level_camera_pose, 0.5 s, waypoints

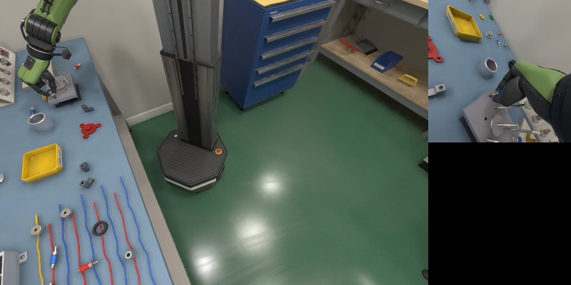R -628 483 546, -21 97 14, -56 0 -83, 1, tips 18 35 125, 18 58 126, 7 45 63, -10 43 56. Base. Camera 1417, 2 83 55, 100 -2 0
R343621386479597514444500417001t500500500i500500500m500500500r500500500 B500500500

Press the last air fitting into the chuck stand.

R343622387479597514444500417000t503518494i502483493r500499500
